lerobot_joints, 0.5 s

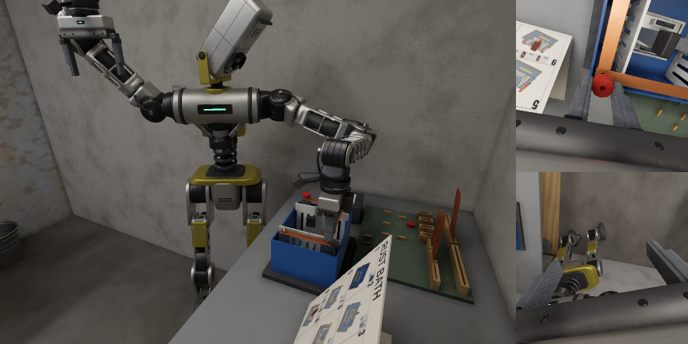R joints -9 138 49 91 -37 112 -141, 314 -255 564, 0 0 -100, 0 -100 0, 110. L joints 61 56 -55 92 -106 100 97, 469 332 183, 0 1 -100, -92 40 0, 25. Torso joints 471. Base. Camera 1059 177 601, -92 -4 -39, -3 100 -2
{"right_j1.pos": -9.4, "right_j2.pos": 138.3, "right_j3.pos": 48.9, "right_j4.pos": 91.4, "right_j5.pos": -36.6, "right_j6.pos": 111.5, "right_j7.pos": -141.4, "right_grip.pos": 100, "left_j1.pos": 60.7, "left_j2.pos": 55.6, "left_j3.pos": -55.2, "left_j4.pos": 92.5, "left_j5.pos": -106.4, "left_j6.pos": 100.4, "left_j7.pos": 96.7, "left_grip.pos": 23, "t1.pos": 471.3, "forward.pos": 0.0, "left.pos": 0.0, "turn_left.pos": 0.0}

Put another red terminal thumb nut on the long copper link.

{"right_j1.pos": -9.4, "right_j2.pos": 138.3, "right_j3.pos": 48.9, "right_j4.pos": 91.4, "right_j5.pos": -36.6, "right_j6.pos": 111.5, "right_j7.pos": -141.4, "right_grip.pos": 100, "left_j1.pos": 59.8, "left_j2.pos": 55.6, "left_j3.pos": -55.5, "left_j4.pos": 92.3, "left_j5.pos": -106.8, "left_j6.pos": 99.3, "left_j7.pos": 96.5, "left_grip.pos": 0, "t1.pos": 471.3, "forward.pos": 0.0, "left.pos": 0.0, "turn_left.pos": 0.0}
